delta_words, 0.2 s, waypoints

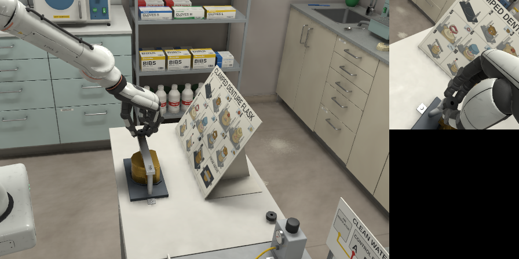R -137 693 1112, 0 100 0, 89 0 45, 21, tips 21 45 176, 34 87 179, 8 88 178, -14 61 79, -31 59 72. Base. Camera 824, 3 52 85, 100 -6 0

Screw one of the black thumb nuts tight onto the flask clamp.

R left 2 tipnear 1 cw 12 close 14t503511497i498490497m500492497r500500500l501500500 B500500500
